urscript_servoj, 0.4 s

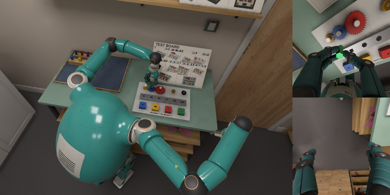R joints 104 141 -70 109 115 -99 -30, 272 -555 1014, 0 0 -100, 89 46 0, 126, tips 0 -75 146, 12 74 147, -12 74 147. L joints 125 40 -76 95 -78 94 -10, 465 -9 921, -1 5 -100, -7 -100 -5, 7, tips 0 12 145, 12 -12 146, -12 -12 146. Torso joints 373. Base. Camera -219 -424 1824, 50 33 -80, 60 -80 5
servoj([1.8209, 2.4532, -1.2136, 1.9011, 2.0114, -1.7202, -0.5209]) # right
rq_move(0) # right
set_thumb([0.000, -0.075, 0.146]) # right
set_index([0.012, 0.074, 0.147]) # right
set_middle([-0.012, 0.074, 0.147]) # right
servoj([2.1776, 0.6927, -1.3205, 1.6662, -1.3659, 1.6428, -0.1827]) # left
rq_move(242) # left
set_thumb([0.000, 0.012, 0.145]) # left
set_index([0.012, -0.012, 0.146]) # left
set_middle([-0.012, -0.012, 0.146]) # left
set_torso([0.373])
set_base([0.000, 0.000, 0.0000])

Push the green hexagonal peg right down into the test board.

servoj([1.8220, 2.4542, -1.2092, 1.8999, 2.0138, -1.7239, -0.5209]) # right
servoj([2.2136, 0.4471, -1.3583, 1.4683, -1.3940, 1.6012, -0.1048]) # left
rq_move(255) # left
set_thumb([0.000, 0.001, 0.140]) # left
set_index([0.012, -0.002, 0.142]) # left
set_middle([-0.012, -0.004, 0.143]) # left
set_torso([0.372])
set_base([0.000, 0.000, -0.0001])
